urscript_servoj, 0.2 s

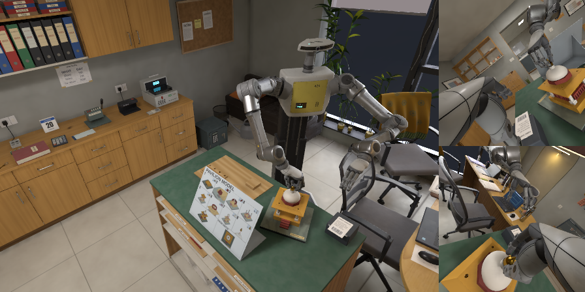R joints 104 55 -147 92 27 26 62, 668 -238 221, 1 0 -100, 36 93 0, 20, tips 16 32 134, 25 69 136, 7 69 136, -11 43 71. L joints 49 44 -61 105 32 -32 36, 697 29 232, 28 -31 -91, -62 67 -42, 104, tips 9 10 133, 25 -112 135, 6 -113 135, -11 -113 131. Torso joints 913. Base. Camera 1665 -641 1183, -83 3 -56, 7 100 -5
servoj([1.8123, 0.9636, -2.5612, 1.6019, 0.4765, 0.4487, 1.0855]) # right
rq_move(205) # right
set_thumb([0.016, 0.032, 0.134]) # right
set_index([0.025, 0.069, 0.136]) # right
set_middle([0.007, 0.069, 0.136]) # right
set_ring([-0.011, 0.043, 0.071]) # right
servoj([0.8573, 0.7624, -1.0711, 1.8324, 0.5597, -0.5651, 0.6285]) # left
rq_move(0) # left
set_thumb([0.009, 0.010, 0.133]) # left
set_index([0.025, -0.112, 0.135]) # left
set_middle([0.006, -0.113, 0.135]) # left
set_ring([-0.011, -0.113, 0.131]) # left
set_torso([0.913])
set_base([0.000, 0.000, 0.0000])

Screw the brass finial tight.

servoj([1.7801, 0.9311, -2.5531, 1.4842, 0.3606, 0.6245, 1.0654]) # right
rq_move(204) # right
set_thumb([0.015, 0.033, 0.135]) # right
servoj([0.8561, 0.7615, -1.0715, 1.8297, 0.5596, -0.5623, 0.6273]) # left
set_torso([0.914])
